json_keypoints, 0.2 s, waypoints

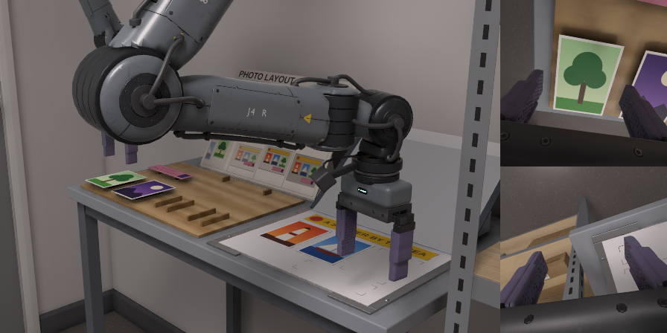R 175 -260 103, 0 0 -100, 0 100 0, 94. L 154 594 79, 0 0 -100, 14 -99 0, 94. Base. Camera -454 -856 478, 55 79 -27, 82 -57 0
{"right": {"points": [174.8, -260.3, 223.5, 174.8, -317.0, 103.3, 174.4, -203.0, 103.6]}, "left": {"points": [154.8, 594.1, 199.2, 162.4, 538.0, 79.1, 146.0, 650.4, 79.3]}, "base": [0.0, 0.0, 0.000]}

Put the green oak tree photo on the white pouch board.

{"right": {"points": [174.2, -260.2, 223.8, 175.0, -317.4, 103.9, 174.5, -203.4, 103.7]}, "left": {"points": [140.1, 591.8, 174.2, 149.4, 535.6, 54.3, 131.3, 647.7, 54.1]}, "base": [-0.2, 0.4, 0.000]}
